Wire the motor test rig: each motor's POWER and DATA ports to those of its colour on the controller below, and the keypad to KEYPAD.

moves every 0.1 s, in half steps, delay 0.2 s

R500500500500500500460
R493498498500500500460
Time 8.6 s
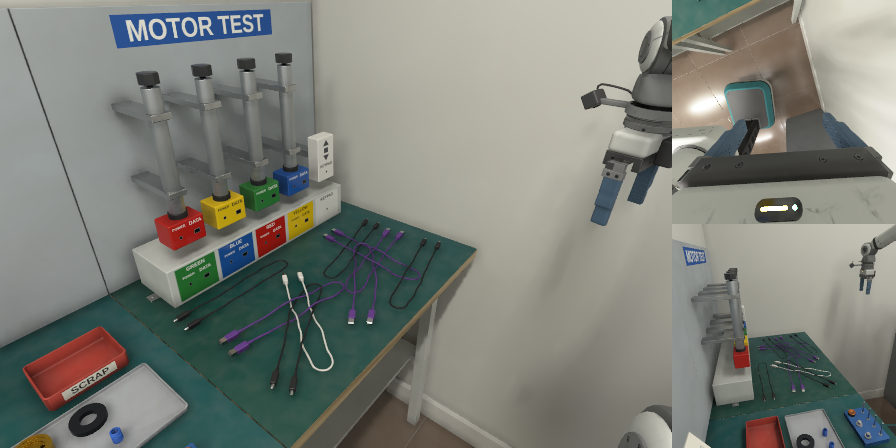C529 R609569392500600500581499558110e577477312

R485498493500498500460
R465494485503496501460
R444490476503496503460
R422486467504494505460
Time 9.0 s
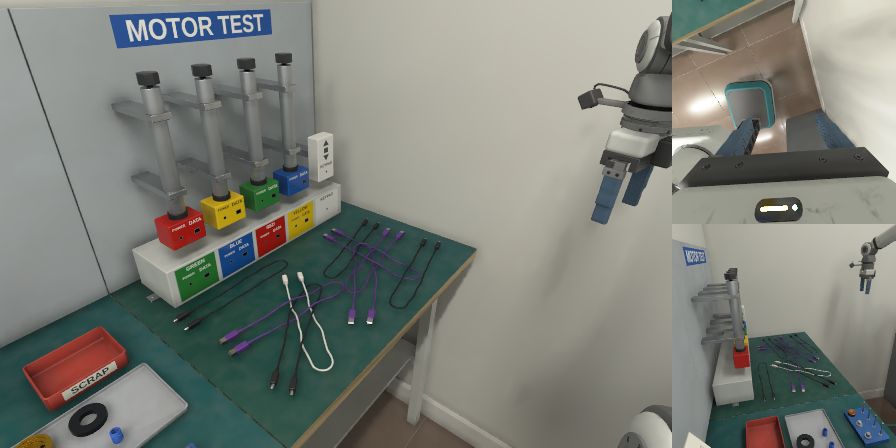C529 R607569391500600501581499559086e576477311

R404482461506492504460
R391480455507490506467
R384478452507488506500
R382480452507486508500
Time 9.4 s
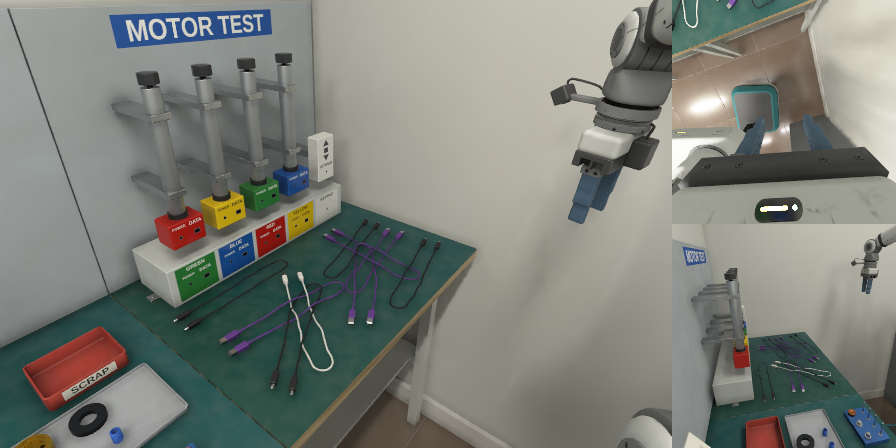C529 R590566384498600504578499563050e570475300

R380480453508486510500
R380482453508486510500
R380484453508486510500
R380490453509484512500
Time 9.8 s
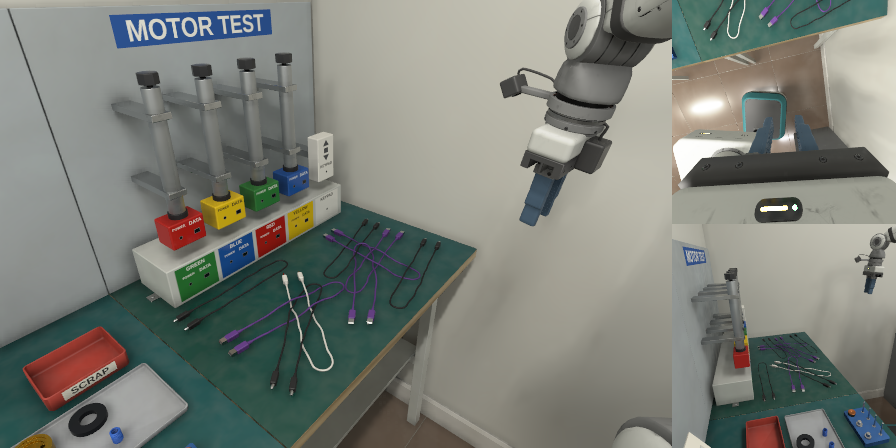C529 R565562374492599510572499570030e567475282

R379494451509482512500
R379498451509482512500
R377502452507484514500
R377510452507484514500
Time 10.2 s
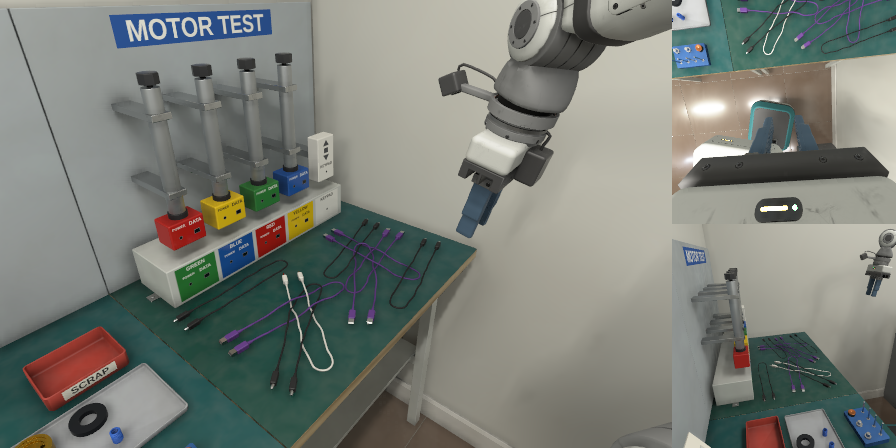C529 R540560364484598515563499578030e573477271

R377514452507484512500
R377518452507484512500
R378520454505484513500
R382522452504484511500
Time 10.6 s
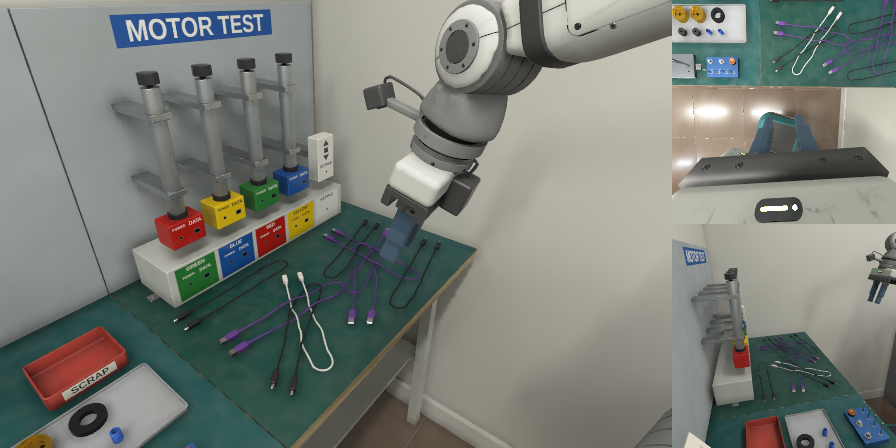C529 R514562354474595518554499584030e580477271

R384522454504486511500
R395518458504488511500
R412516465504490509500
R434512473
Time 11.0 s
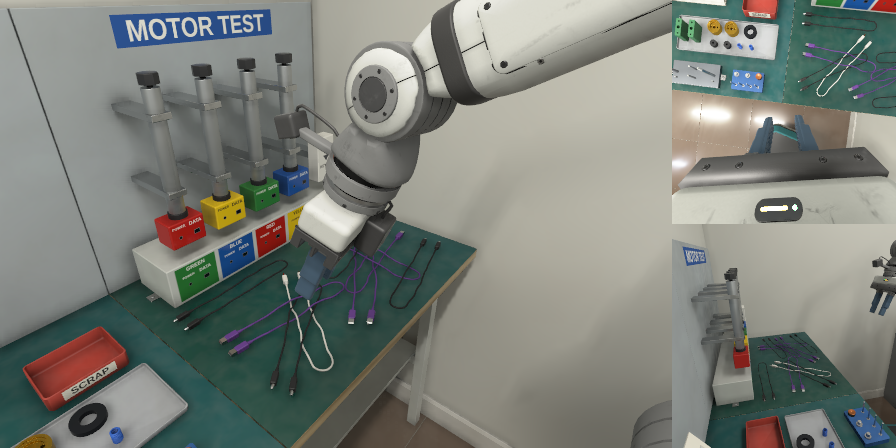C529 R490567344466592518545499589030e579476281

R457508482501496504500
R478504491
R490500497
hold
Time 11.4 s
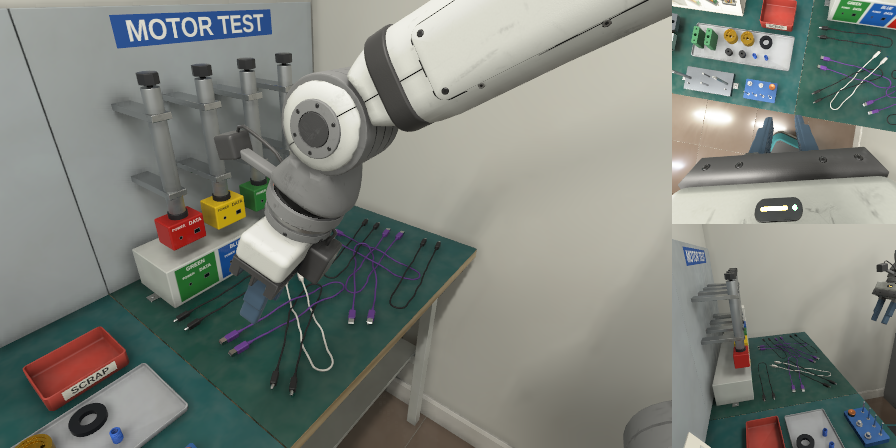C529 R478569339462591518541499591030e573475287

hold
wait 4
B500500496
B500500488
B500500478
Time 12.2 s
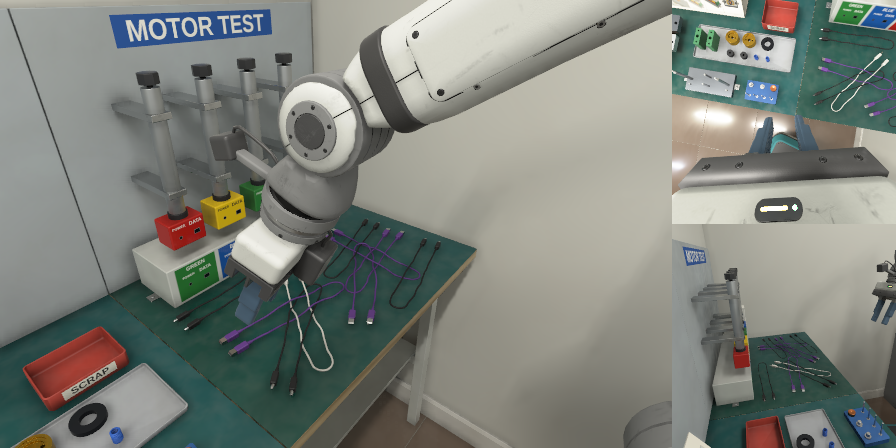C529 R477569339461590518541499591030e573475288

R501500502 B500500466
B500500455
B500500445
B499500435
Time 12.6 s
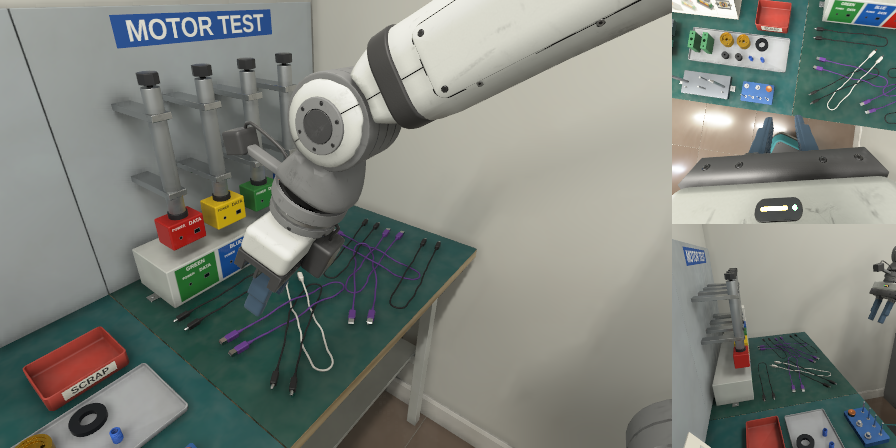C529 R479569342462590519544499590030e573475288

R503500501 B499500425
B499500416
B500500408
B500500401
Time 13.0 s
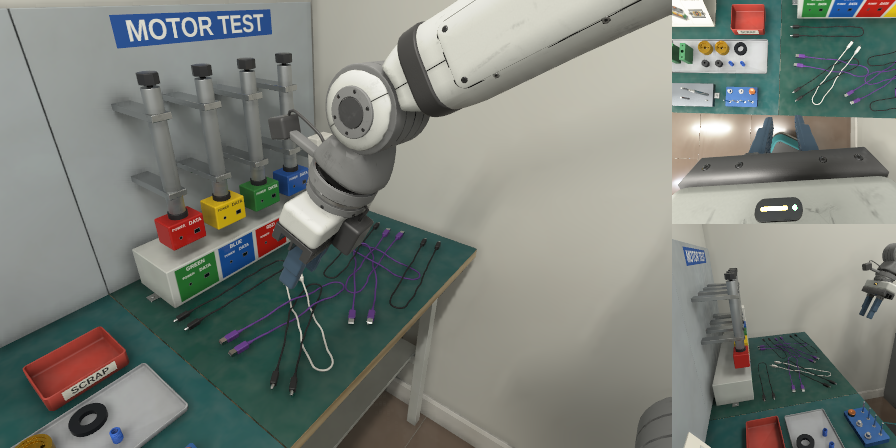C529 R490569355465590525556499583030e574475288

B501500396
B500500390
B499501385
R499500498 B500499381
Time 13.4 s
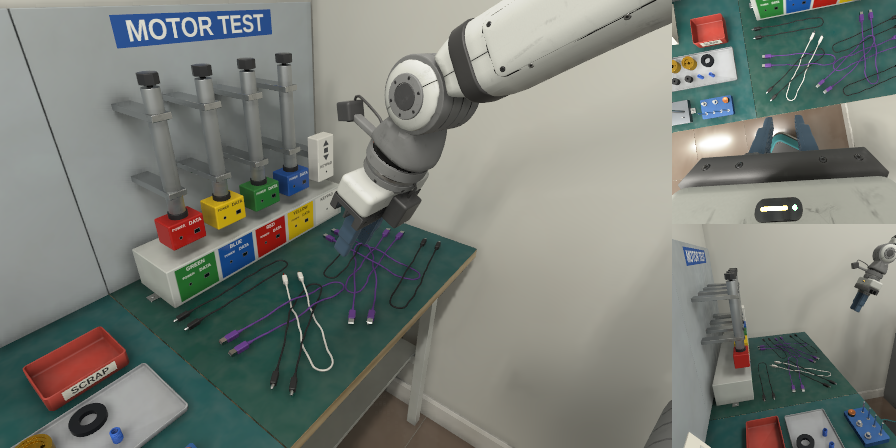C529 R507569372471590531572500570030e576475288

B500498377
B498501377
R493498494 B498500376
B503495385
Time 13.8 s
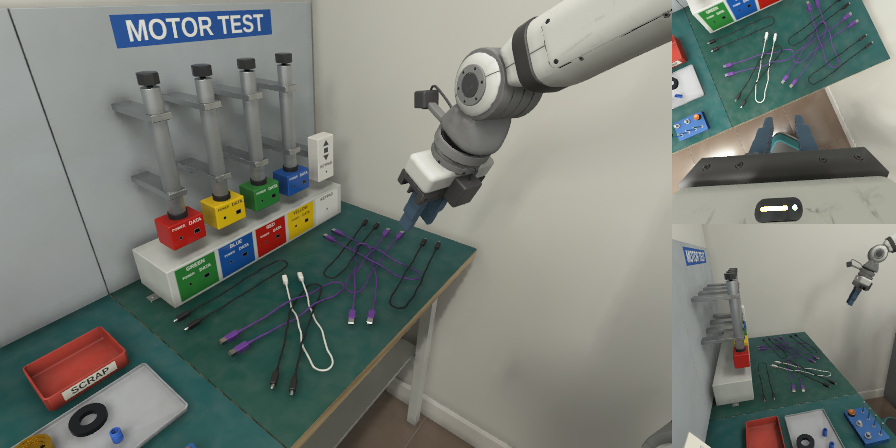C529 R533569386479591537587500550030e578475288

B500499390
B499501394
B501495403
B500496406
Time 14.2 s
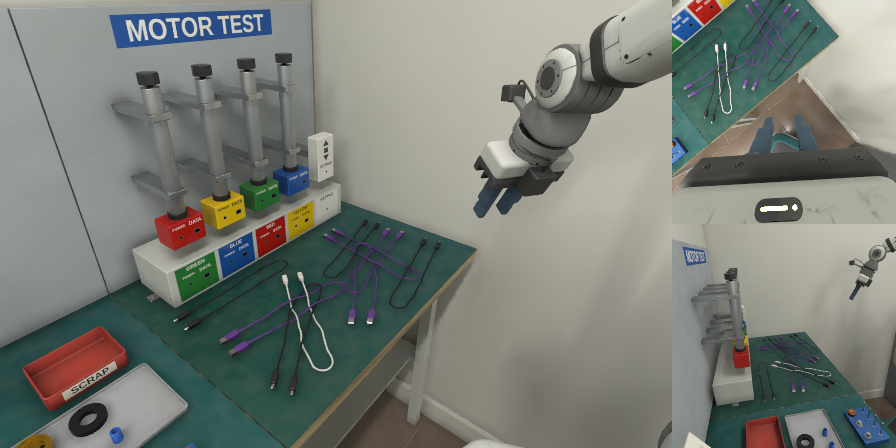C529 R561569393490590541597500525030e580475287

R503500501 B497500410
B500495418
B501493426
R511502502 B499497435
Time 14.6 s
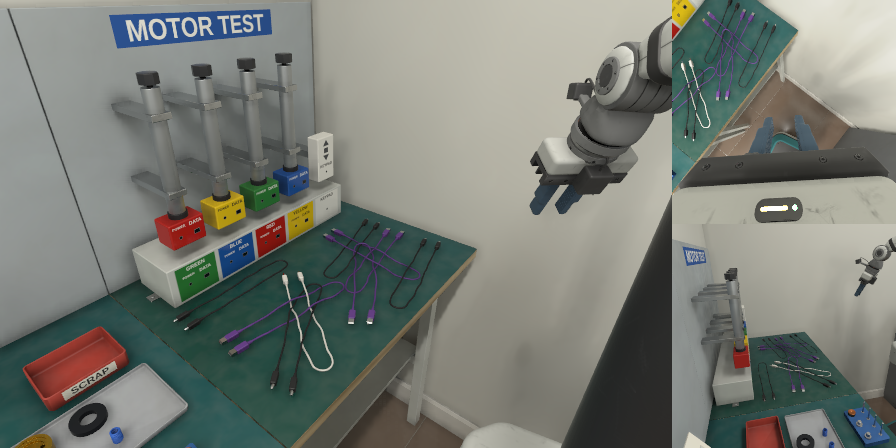C529 R582569394498590543600499506030e581475286

B499496439
B500493449
R511502502 B498495456
B498495463
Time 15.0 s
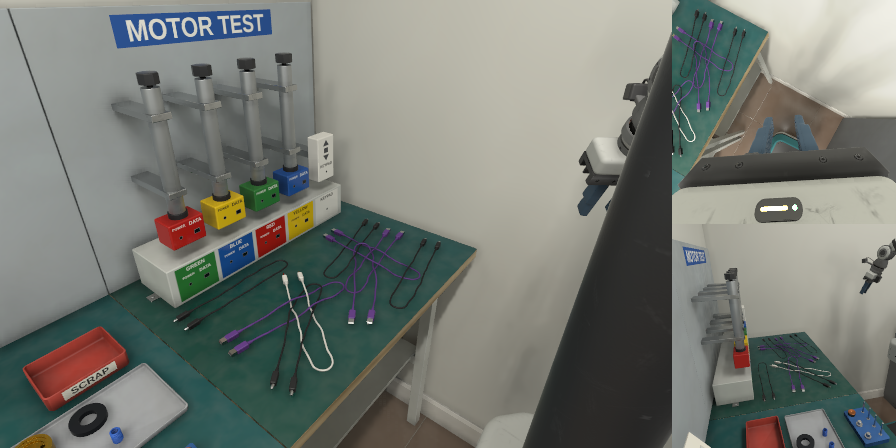C529 R603569392505590542599499489030e583475286

B499493473
hold
R498500501 B502494494
B508494506
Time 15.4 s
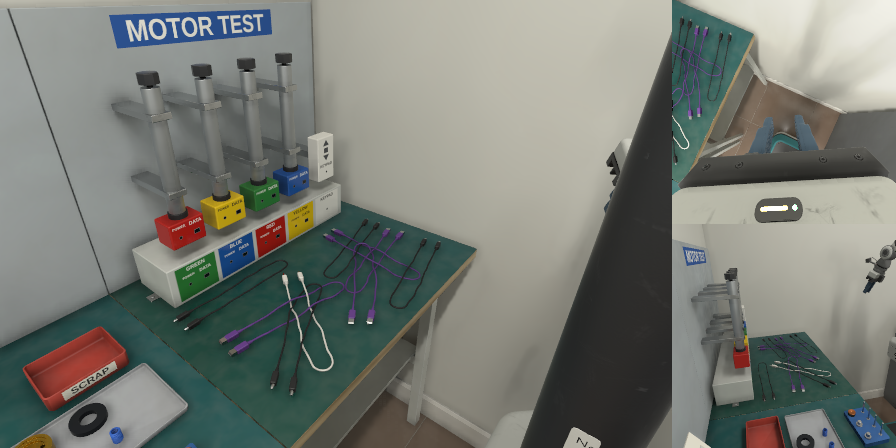C529 R611569390508590542598500483030e584475285

B513494522
B518495540
R498500501 B523496560
R497500499 B528497577
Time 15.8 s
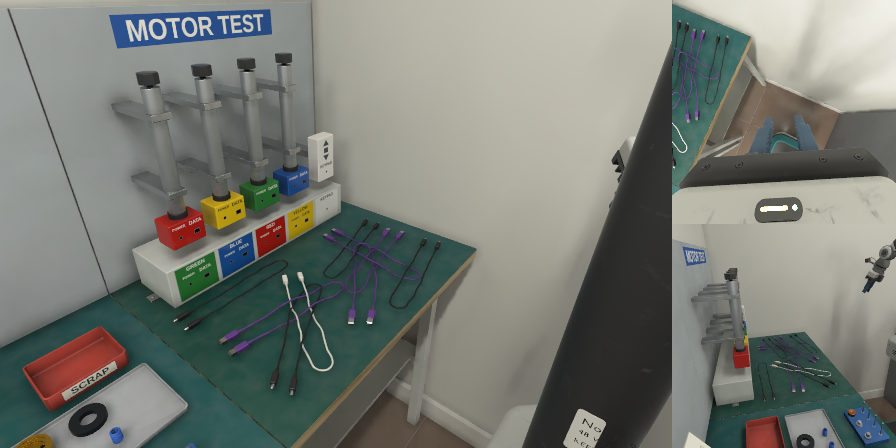C529 R613569393508590542598500482030e586475287

R499502503500498500500 B532498593
B536499605
R498500501 B540501617
B544503626
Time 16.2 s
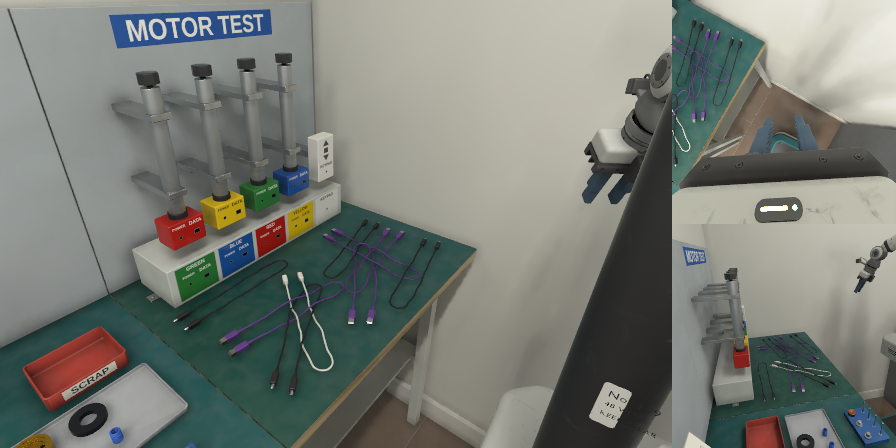C529 R607569405503590543600499494030e592475296

R497502503 B545504630
B544504633
B547508633
B550513625
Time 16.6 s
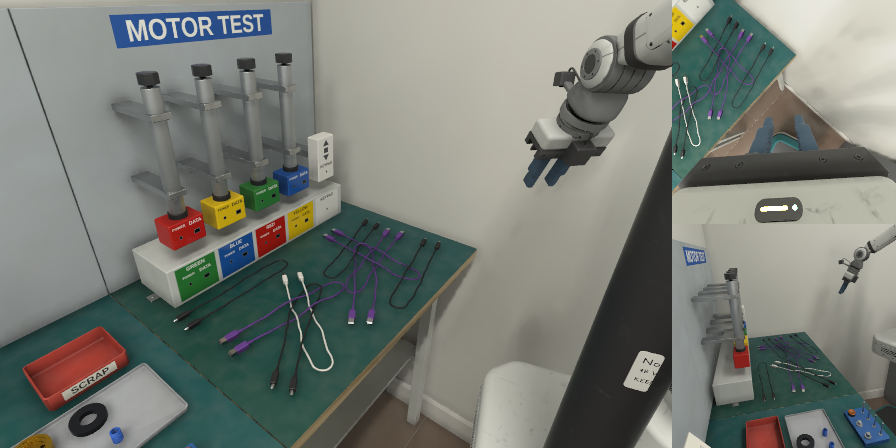C529 R591570422495591542599499513030e598475313

B546506610
R510494492501500502500 B543506609
B543512599
B539510588
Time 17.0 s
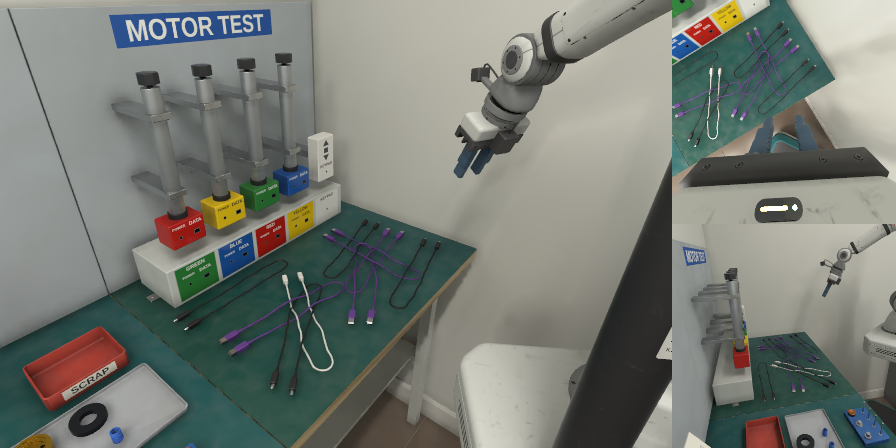C529 R562570435483591538591499541030e601475333

B533506577
R517490487 B532511564
B528512548
R491506505 B521508535
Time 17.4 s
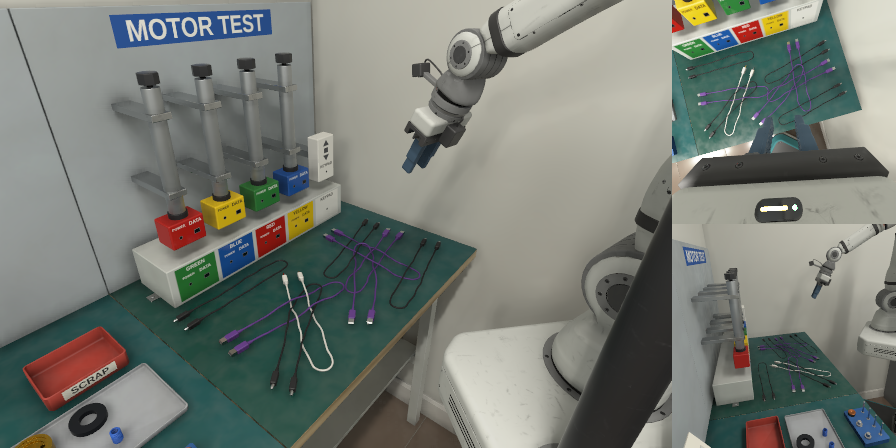C529 R535568438471590533575500566030e599475351

R517492494 B518509526
B514512514
R491506505 B508511506
R506498500500502500500
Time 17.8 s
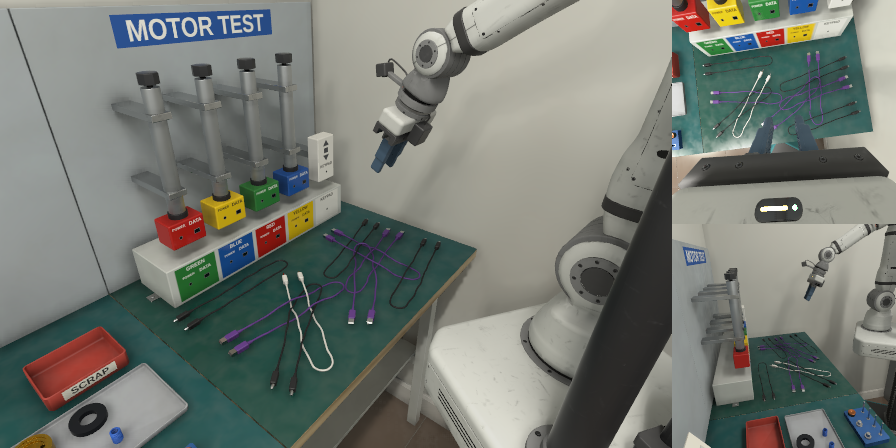C529 R522568439468590529567500574030e595475361

hold
R496500500500500500500
hold
hold
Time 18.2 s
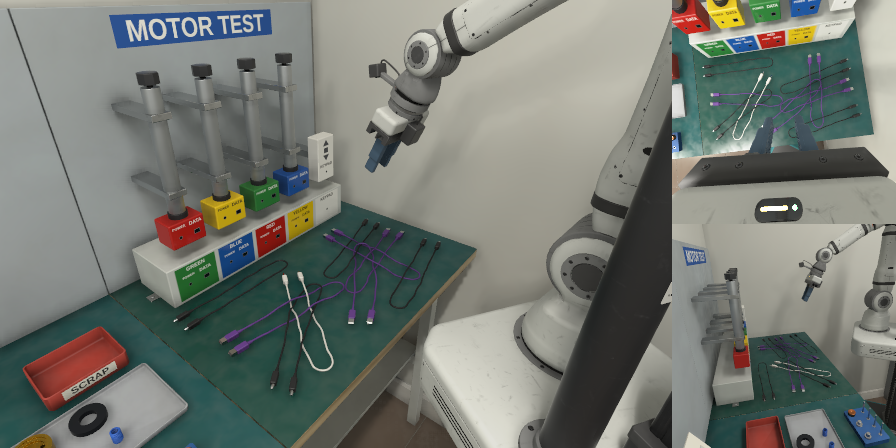C529 R519569441469590529567500574030e594475363

hold
hold
hold
hold
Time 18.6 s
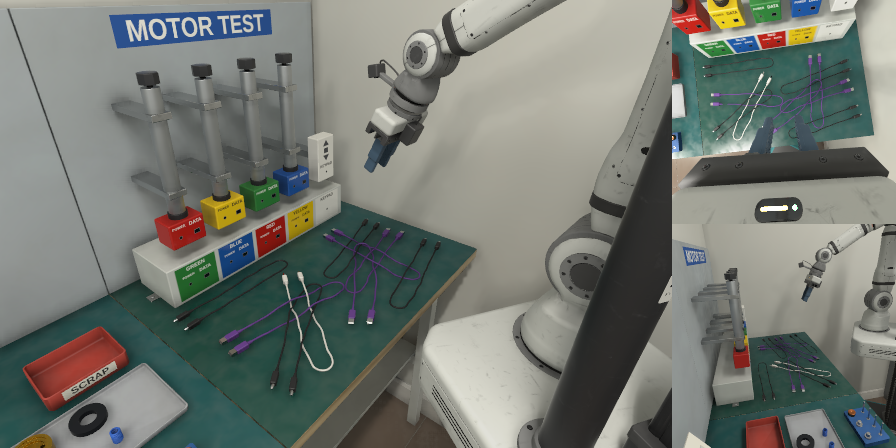C529 R519569441468590529567500574030e594475364

hold
B500500500
R500506500e500506500
R500518500e500516500
R500528500e500530500
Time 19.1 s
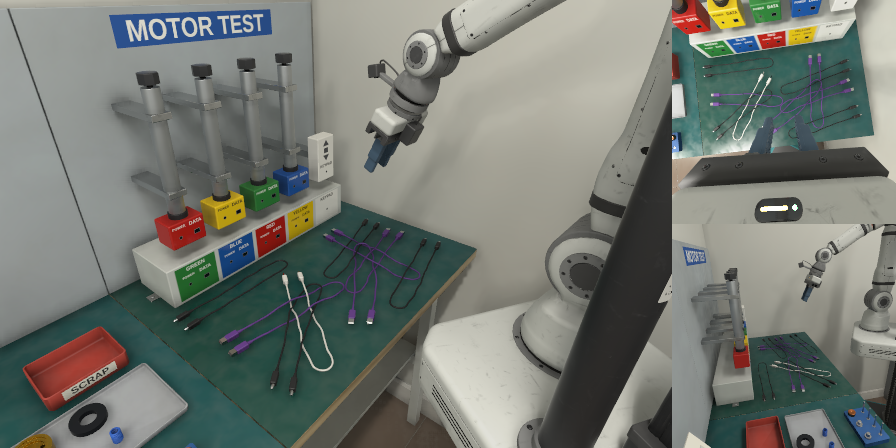C529 R519569442468590529567500574030e594475364

R500536500e500540500
R500546500e498544501
R500556500e495542504
R500552500e497542503
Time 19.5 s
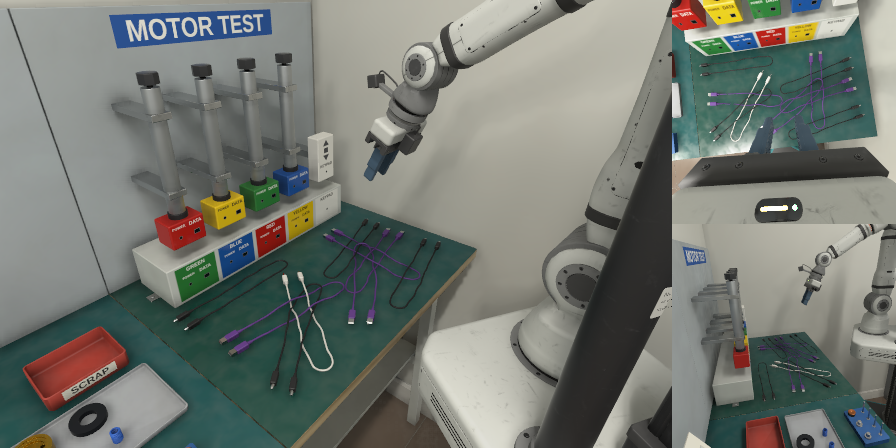C529 R519575442468590529567500574030e594480364

R500544500e500544500
R500540500e501544497
R502542499e502544499
R500544500e500544500
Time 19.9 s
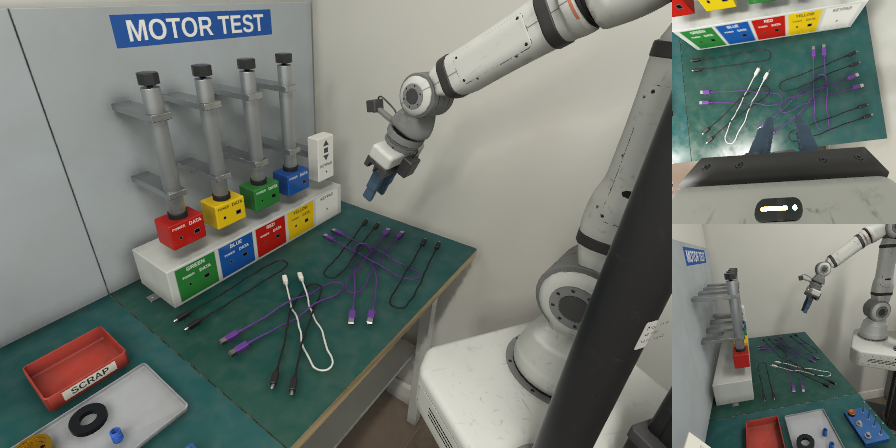C529 R519586442468590529567500574030e593489364

R500544500e500544500
R500544500e500544500
R500544500e500544500
R500544500e500544500
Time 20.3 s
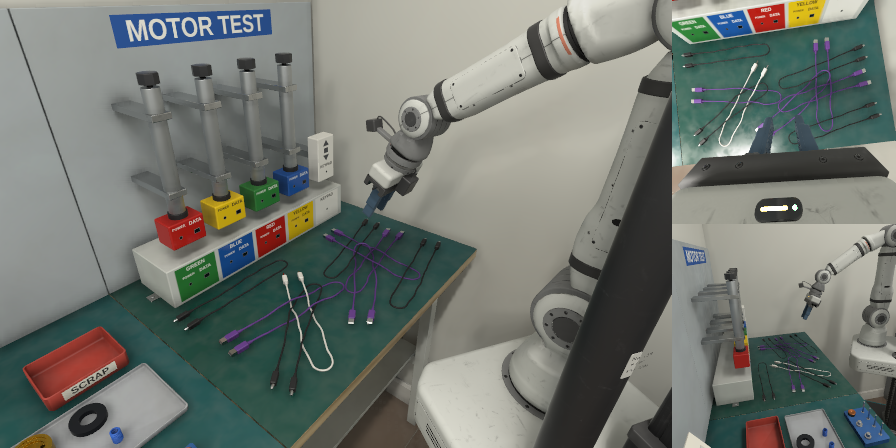C529 R519594441468590529567500574030e593499364

R500542500e500544500
R500540500e502544499
R500542500e502544499
R500544500e500544500
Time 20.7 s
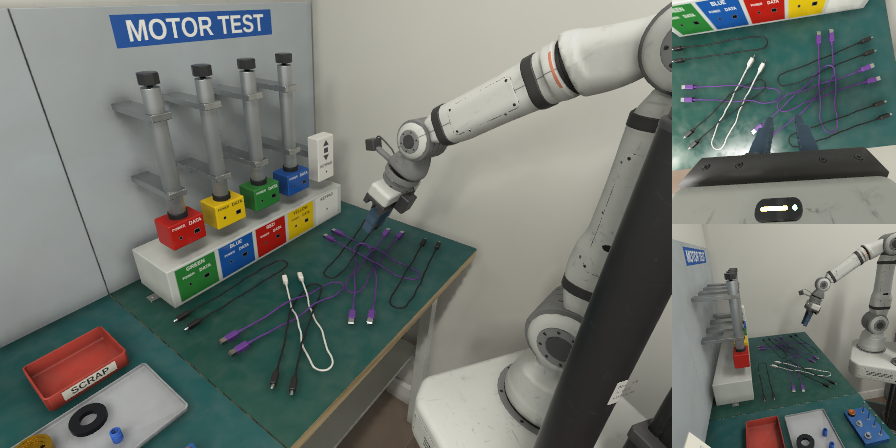C529 R519603441468590529567500574030e593508364

R500544500e500544500
R500542500e500544500
R500536500e503544497
R500528500e504542494
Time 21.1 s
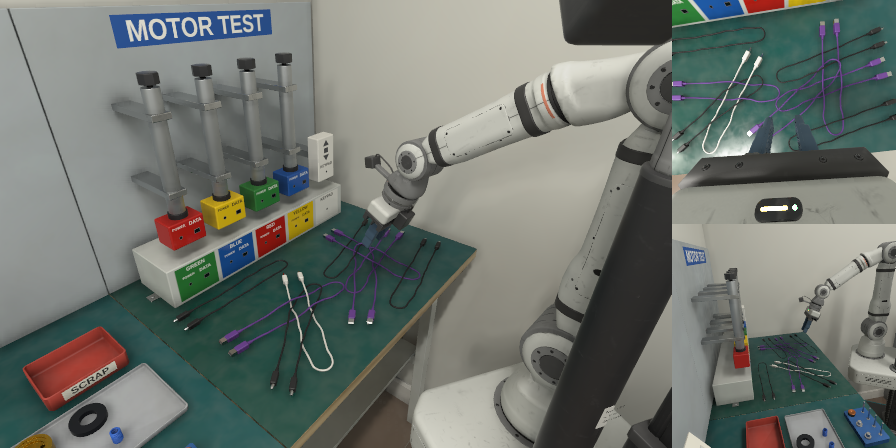C529 R519612441468590529567500574030e593517364

R500518500e503528497
hold
hold
R509504514500508500500
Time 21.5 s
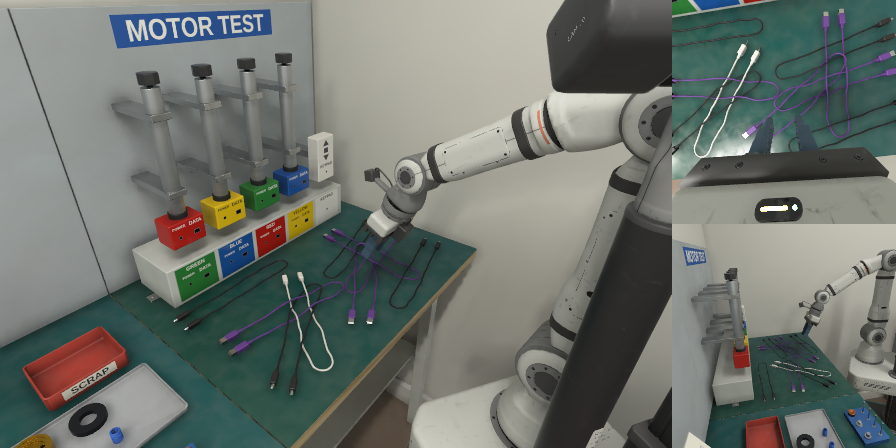C529 R519620441468590529567500574030e594526364

R521508528501520502500
R539514554503534501500
R555520573503548501500
R565524589503558501500
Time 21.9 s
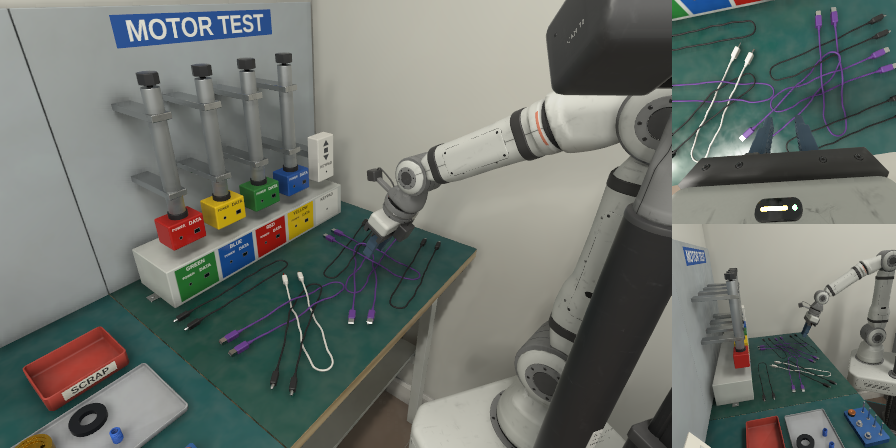C529 R520620443469590530570500572030e593525364

R569524594504562500500
R572524595504564500500
R574526594504564500500
R574524596506564500500
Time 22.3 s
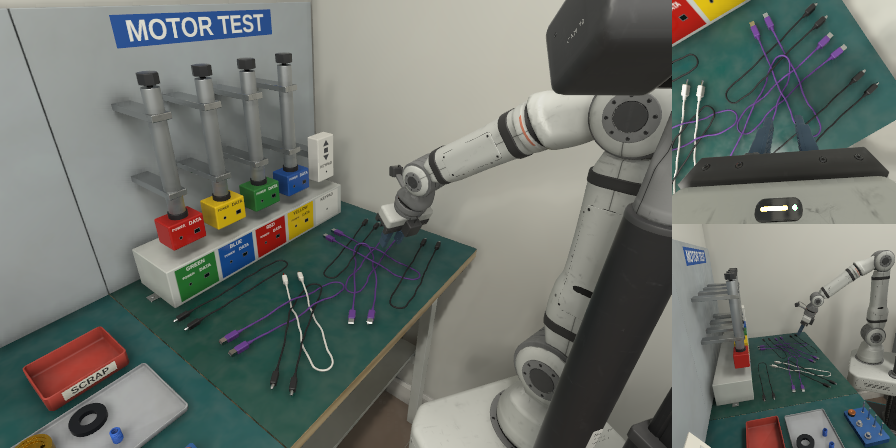C529 R534625462483589542593500538030e588525371

R574524594506564500500
R572526590506562498500
R570528585506558498500
R556532569506548498500
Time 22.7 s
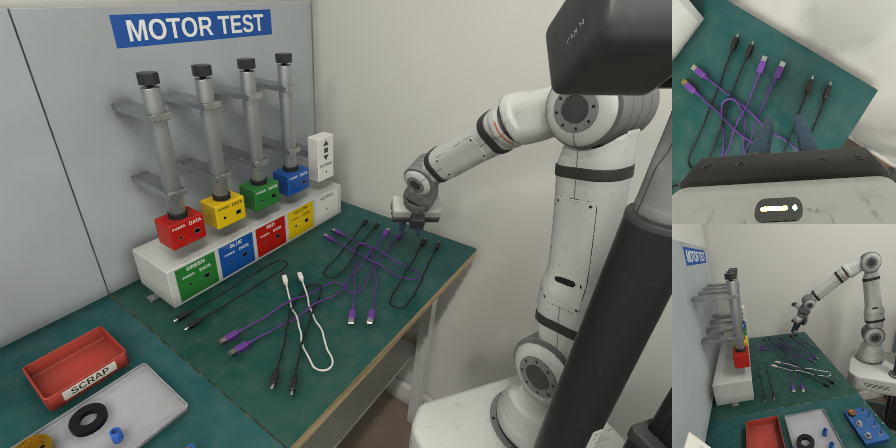C529 R547629479501588547600500498030e582527384

R539538547504536499500
R522534524501520497500
R508526510
hold
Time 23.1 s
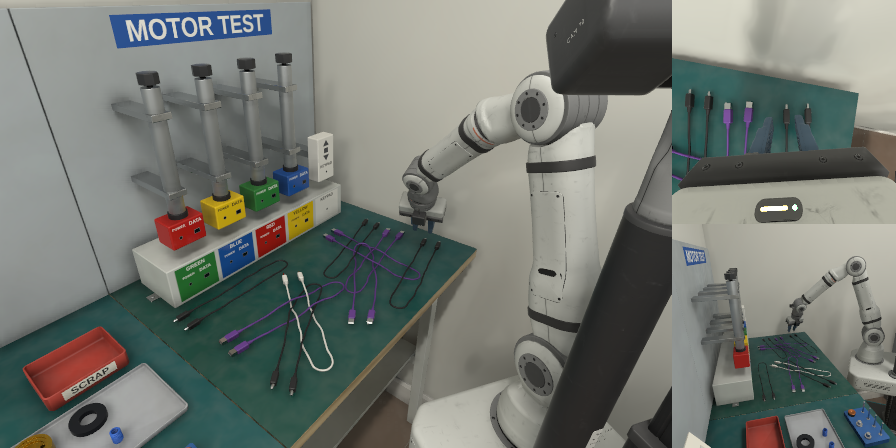C529 R561637496520587546591500459030e577531399

R500504500
hold
hold
hold
hold
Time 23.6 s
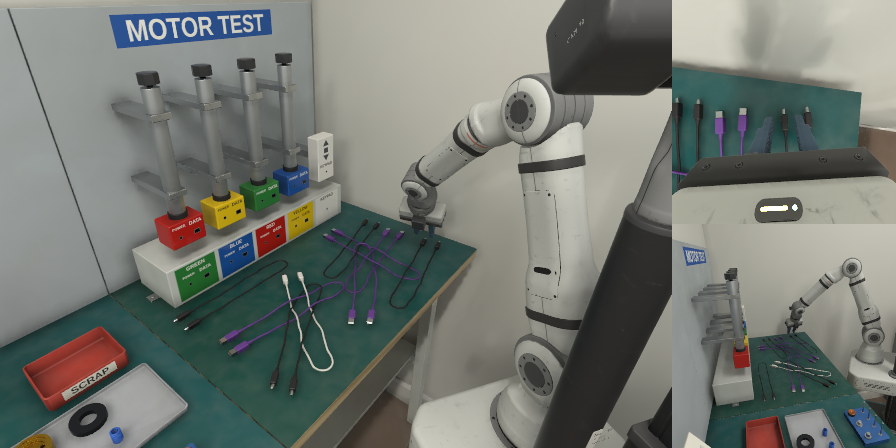C529 R562640497522586545590500456030e576533403

hold
R500506500
R500514500500502500500
R501526502502504499500
R503530503
R503526503502502499500
R501518502
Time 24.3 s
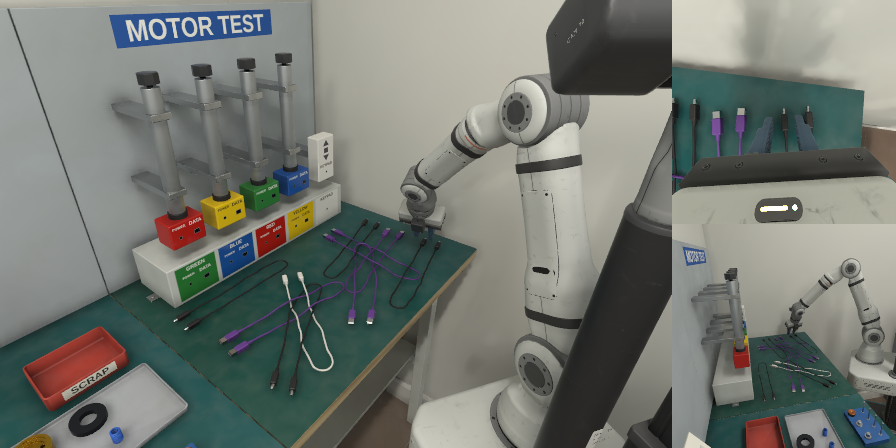C529 R562643497523586545589500455030e575534404

R500510500500502500500
hold
hold
R500500500500500500470
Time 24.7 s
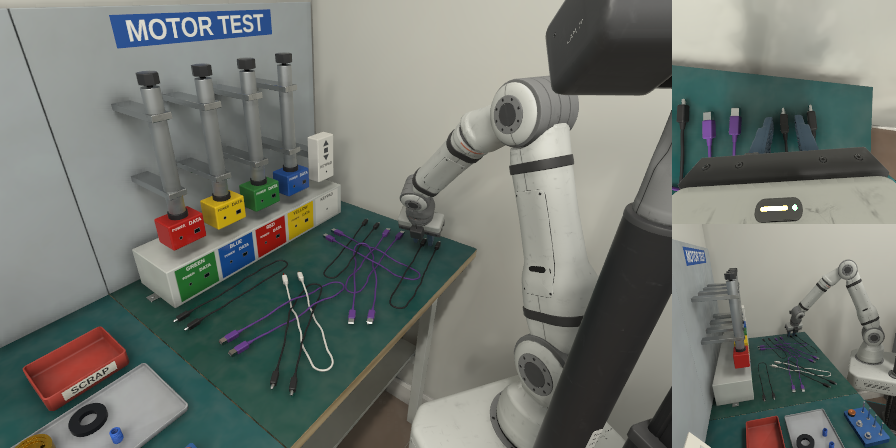C529 R562648498524586545589500454030e574535407

hold
hold
hold
hold
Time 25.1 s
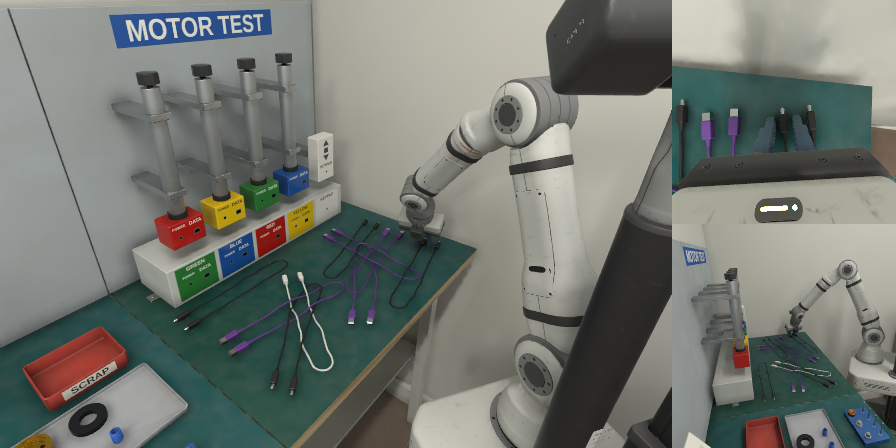C529 R562648498524586545589500454020e574535407

hold
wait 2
R500486500
R500470500
R497444499500498500500
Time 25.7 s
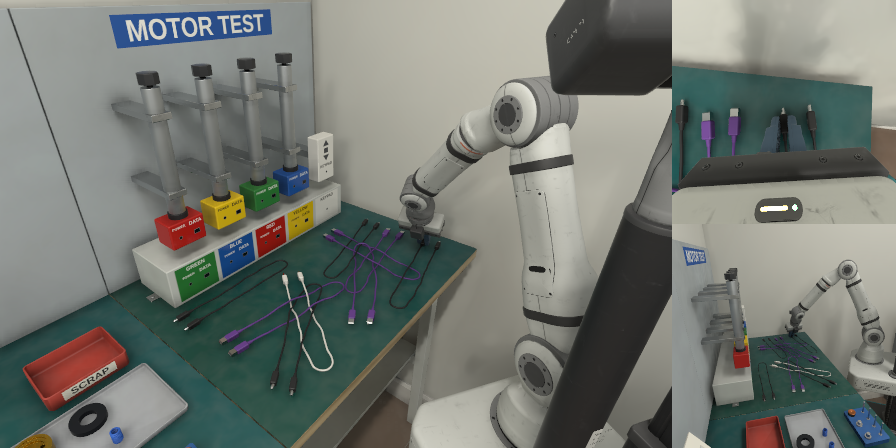C529 R562648498524586545589500454011e574535407

R491430499500496500500
R470434500500486500500
R443450502500474500500
R414474504500460500500
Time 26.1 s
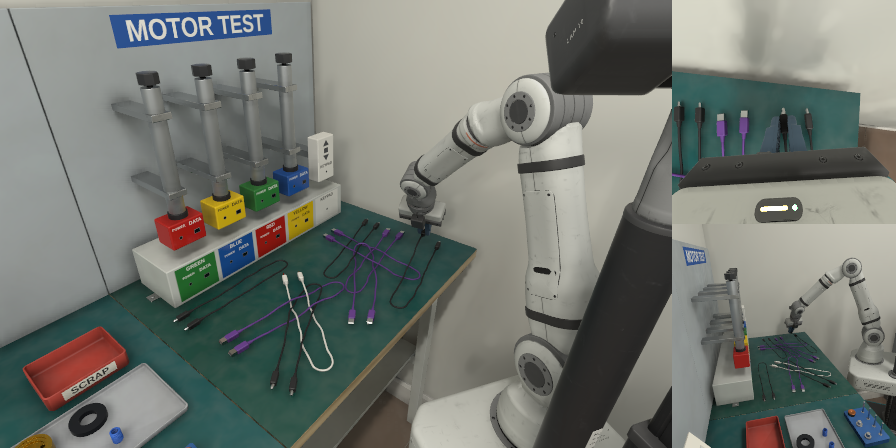C529 R561638497523586546589500455011e576532401

R393490506500448500500
R382500506500442500500
R380502504501442502500
R379500503501442502500
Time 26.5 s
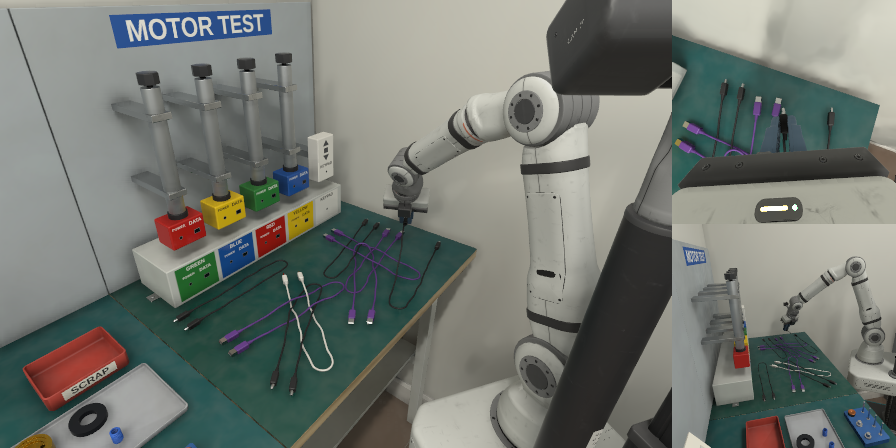C529 R548631498513586550597499475011e575531398

R379500503501442502500
R379502503500442500500
R381502502500442500500
R379502501499442503500
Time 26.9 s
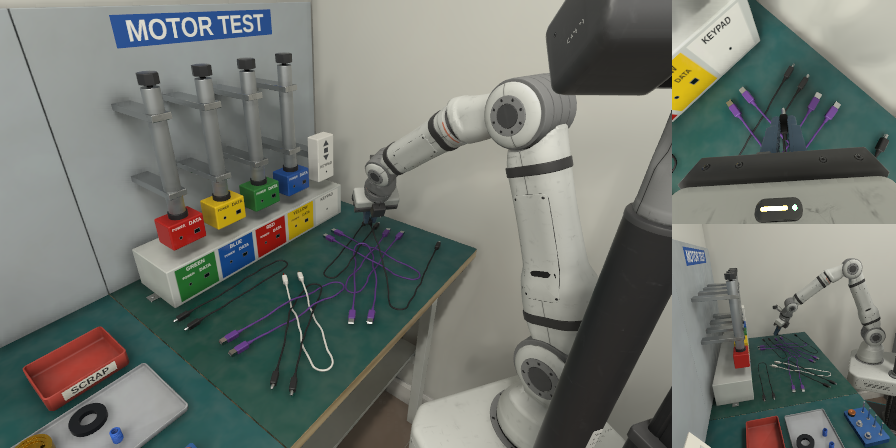C529 R520631499489586550598499522011e569534401

R383502501499442503500
R392508502501448502500
R405514503501456502500
R431524504501470502500
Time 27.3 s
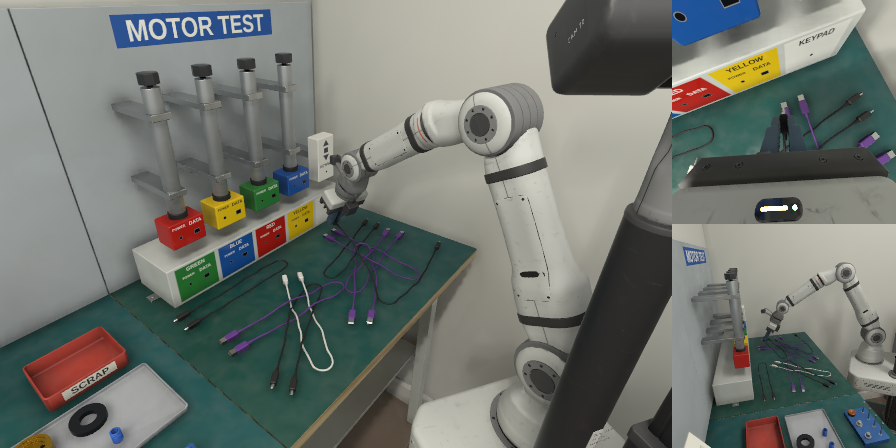C529 R495631499470586541580499560011e561538408

R456532508500482500500
R479530508
R489522506
hold
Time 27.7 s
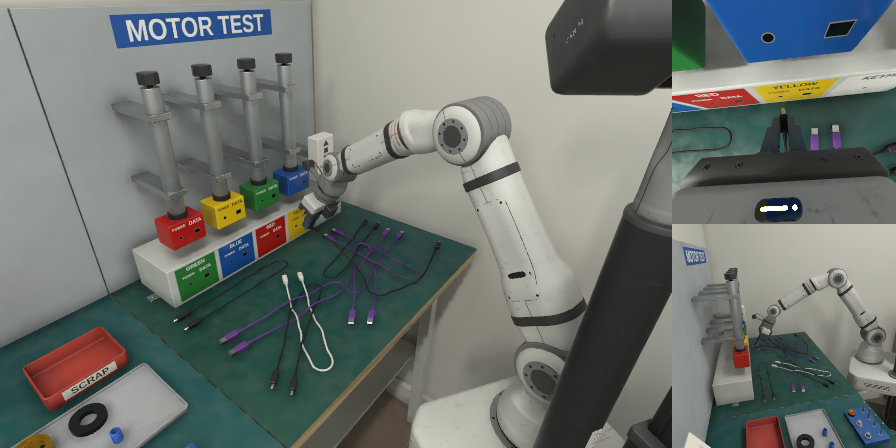C529 R480635499461586534565499576011e554545414

R500502500501500502500
hold
hold
hold
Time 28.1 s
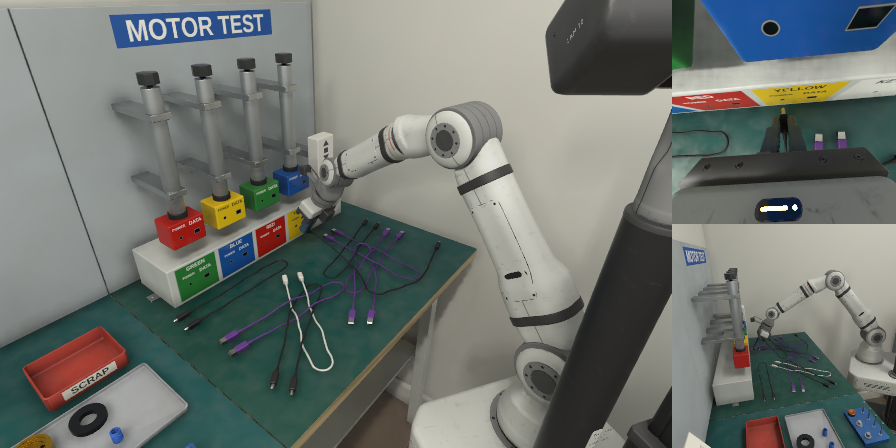C529 R478639500461586533563499578011e552546416

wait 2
R499498503
R496498506
R492500507
R490500508
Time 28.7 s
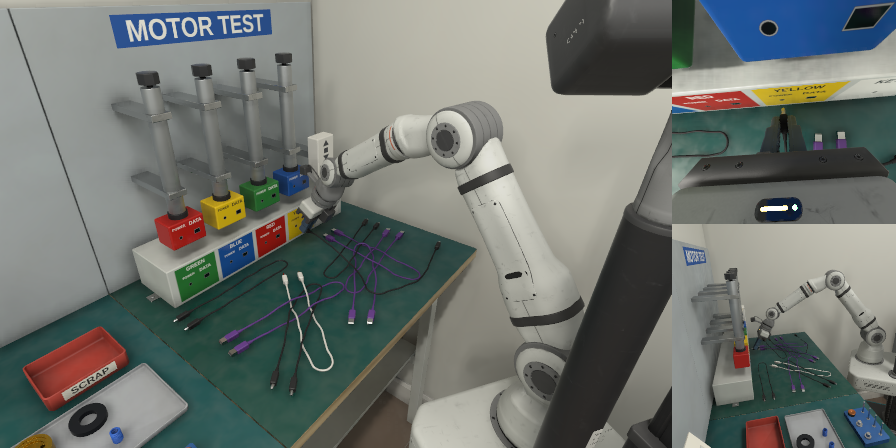C529 R478639501460585533563499578011e552546416

R489498506
R490498508
R492500507
R492500507
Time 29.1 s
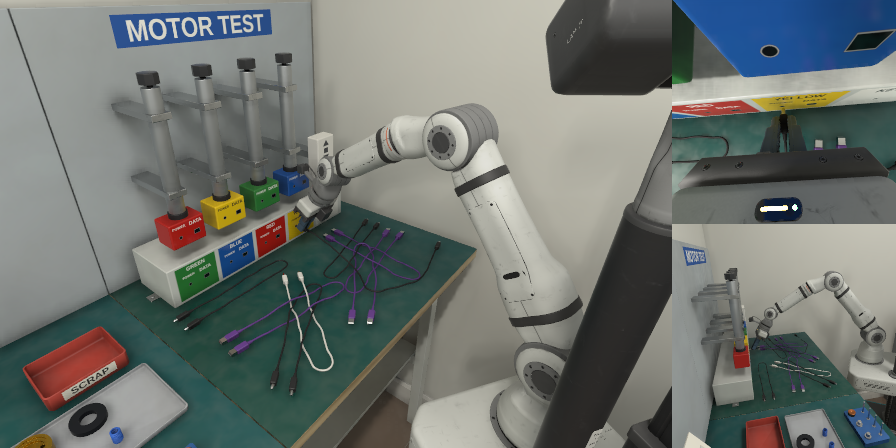C529 R476638502460586533563499578011e551548417

R491498510
R489498511
R487498511
R486498514
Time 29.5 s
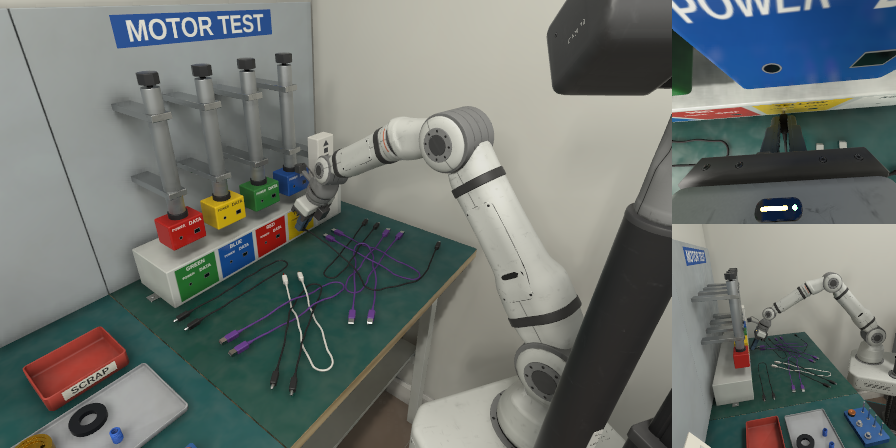C529 R474639503461586532563500578011e550549418

R488498513
R491498510
hold
hold
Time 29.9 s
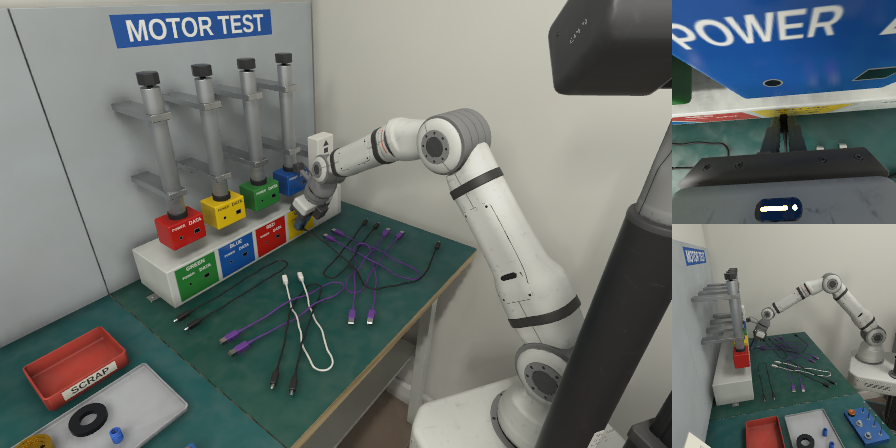C529 R473639504461586532563500578011e549550419

R497498503
R502498499
R504498499
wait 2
R500498500
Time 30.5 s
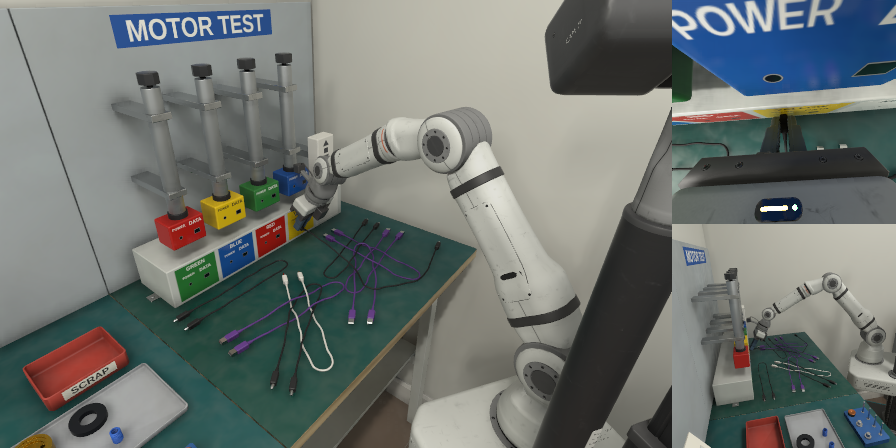C529 R473639504460586533563499578011e550549419

hold
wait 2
R502498499500500500519
hold
hold
